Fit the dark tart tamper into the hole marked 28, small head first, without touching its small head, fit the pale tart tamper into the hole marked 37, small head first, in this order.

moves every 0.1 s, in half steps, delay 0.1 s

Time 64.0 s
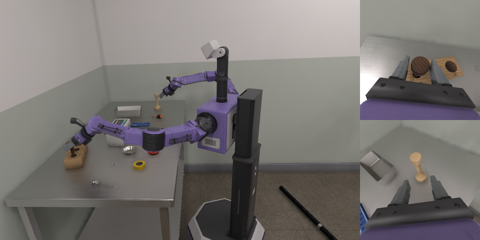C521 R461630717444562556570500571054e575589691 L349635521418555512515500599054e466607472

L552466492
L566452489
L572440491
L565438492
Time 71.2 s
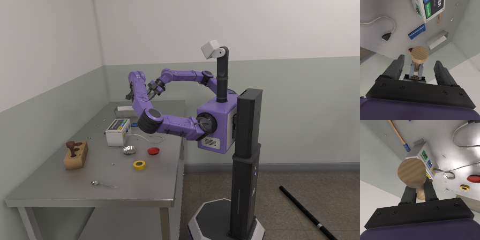C521 R437608620430565471570557458023e545589680 L434598599488568572430443542078e463590484

L491556563
L493544548
R502498499 L496526529
hold
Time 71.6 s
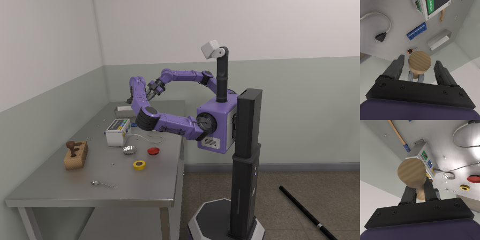C521 R437608620430565471570557458023e545589680 L432607609489568573430443542078e460590491

hold
L500502500500500500460
L500500500500500500460
L500500500500500500460
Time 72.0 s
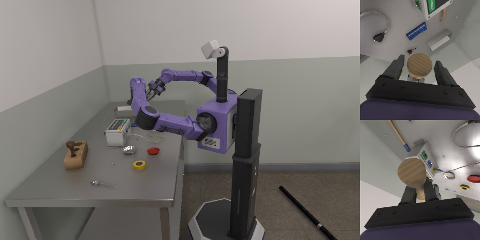C521 R437608620430565471570557458023e546589680 L432608611489567573430443542078e459590492

L500498500500500500460
L500500500500500500490
L500500500500500500490
L500500500500500500490
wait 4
R502500499500500500526
hold
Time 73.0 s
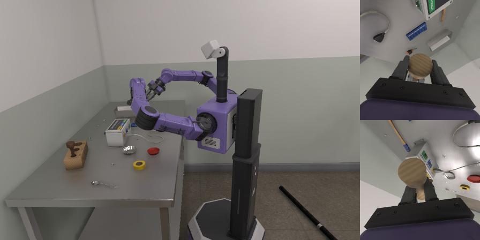C521 R437608620430565471570557458023e546589680 L432608611489568573430443542054e459590492

hold
hold
R504496503 L502498499
R509490504
R523478511
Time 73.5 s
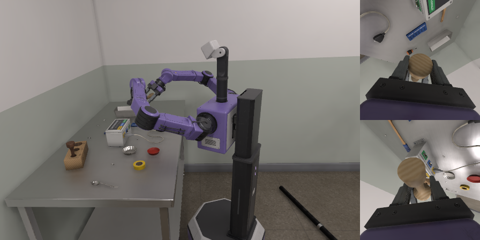C521 R438608620430565471570557458049e546589680 L432608611489568573430443542054e459590492

R539464516
R547456519 L497500495497502504500
R547458519 L492500484495506512500
R545460518 L482502469489510519500
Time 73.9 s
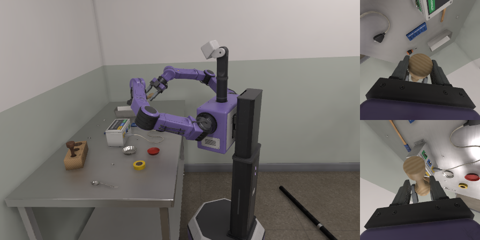C521 R442604622429565471570557458049e550588682 L432608611489568573430443543054e459590492

R544460516 L472502453485514528500
R541462515 L465504444481518534500
R537466515 L463504438480522537500
R526476512 L462504436479522539500
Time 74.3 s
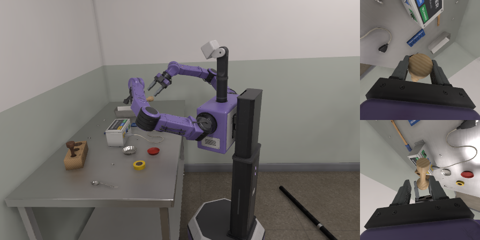C521 R450597625429565471570558458049e556586685 L428609605485571569442437552054e460590489

R514486506 L462504436479522539500
L462504436478522540500
L461502435478522540500
L459502436478522540500
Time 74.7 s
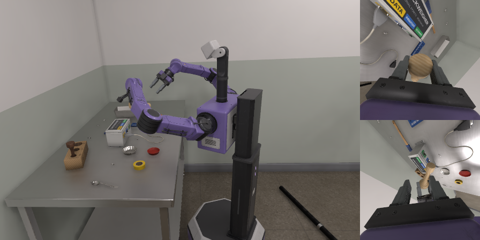C521 R453594626430565471570557458049e559586685 L422610594477574563464433565054e463591484

L459502436478522540500
L460502437478522540500
L462502436479522539500
L462500436479522539500
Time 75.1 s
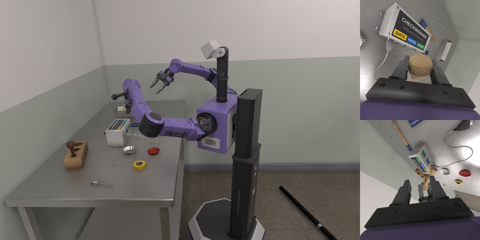C521 R453594626430565471570557458049e559586685 L415610584467575557488437577054e465593479

L462500436479522539500
L460500437478522540500
L460500437478522540500
L460500437477522538500
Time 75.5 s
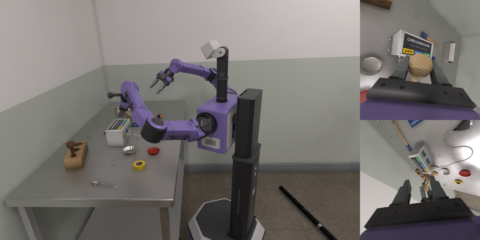C521 R453594626430565471570557458049e559586685 L409610574457573553511446583054e468597474

L460500437478522540500
L460500437478522540500
L460500437479522539500
L461498439479522539500
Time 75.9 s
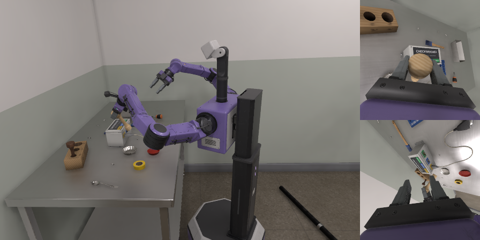C521 R453594626430565471570557458049e559586685 L402611563448569550533462586054e471603469

L461500439479522539500
L463500438479522539500
L463498440478520538500
L469498446481518534500
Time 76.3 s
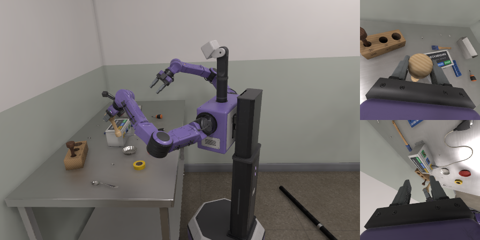C521 R453594626430565471570557458049e559586685 L396610554440562550550481584054e474610464

L475498459485514528500
L482500473489510519500
hold
hold
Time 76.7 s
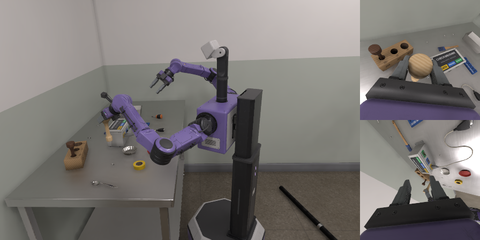C521 R453594626430565471570557458049e559586685 L391610546434556550559498580054e477616461

hold
hold
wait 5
L480498496
L456498493
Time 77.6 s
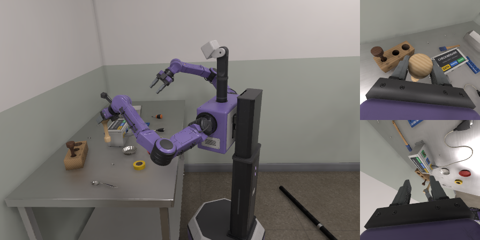C521 R453594626430565471570557458049e559586685 L390610545434556550560500580054e477616461

L425498488
L402500486
L385498484
L377500481501500502500
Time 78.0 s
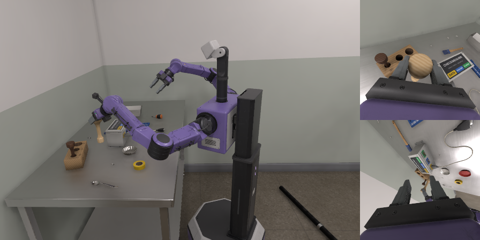C521 R453594626430565471570557458049e559586685 L378610544434556550560500580054e474611464

L372496481
L372498481
L382502483
L398510484
